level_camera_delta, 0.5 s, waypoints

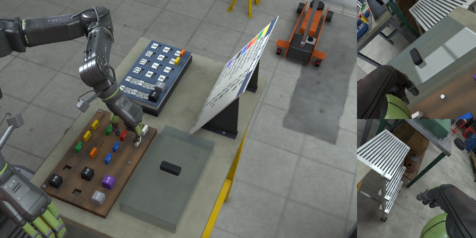R -226 856 493, 0 100 0, 90 0 -45, 96, tips 15 -12 123, 21 106 124, 4 106 125, -13 107 122, -28 104 102. L -76 1052 893, -2 100 1, -93 -3 37, 25, tips 15 -19 124, 15 -75 126, 7 -43 74, -10 -40 66, -21 -39 59. Camera 1138, 5 73 68, 100 -7 0

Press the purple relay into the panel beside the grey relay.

R500500499 L460513397t500500500i500500499m500500499r500500500l500500500
